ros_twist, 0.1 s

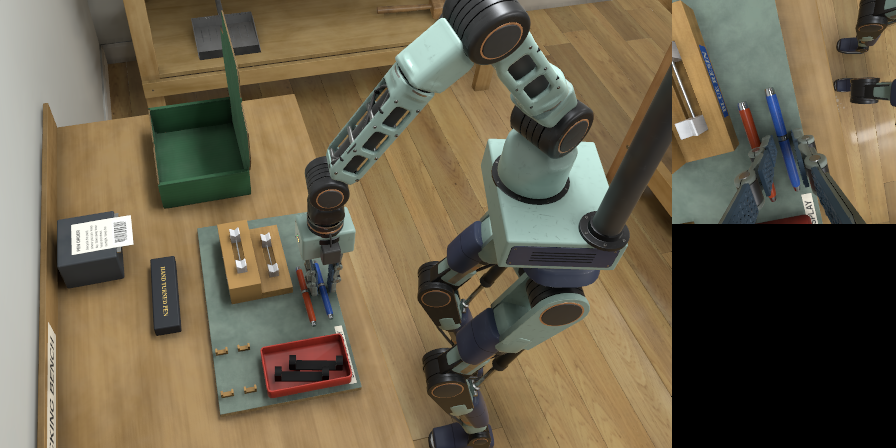R 427 171 40, 1 0 -100, -96 -27 -1, 23. Base. Camera 427 920 1118, -2 -64 -77, -100 -1 3

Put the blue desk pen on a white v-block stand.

twist: {linear: {x: 0.000, y: 0.000, z: 0.000}, angular: {x: 0.00, y: 0.00, z: 0.00}}
gripper: {position: 0.023}
cmd_vel: {linear: {x: 0.000, y: 0.000}, angular: {z: 0.00}}
